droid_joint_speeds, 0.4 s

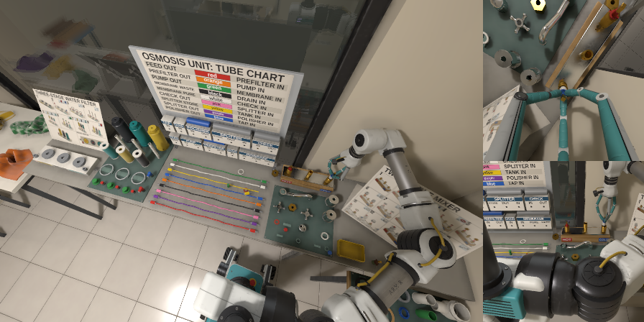R joints 98 42 -86 68 -89 95 -163, 659 -244 120, 2 3 -100, 99 15 2, 6, tips 0 -10 199, 9 4 199, -7 4 199. Torso joints 308. Base. Camera 102 16 971, 47 19 -86, 36 -93 -1

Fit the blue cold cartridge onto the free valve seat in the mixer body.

[-0.01, -0.01, -0.01, 0.01, -0.03, 0.00, 0.03, 1.00, 0.000, 0.000, 0.000, 0.000, 0.000, 0.000, 0.000, 0.000, 0.000, 0.000, 0.000, 0.000, 0.000]
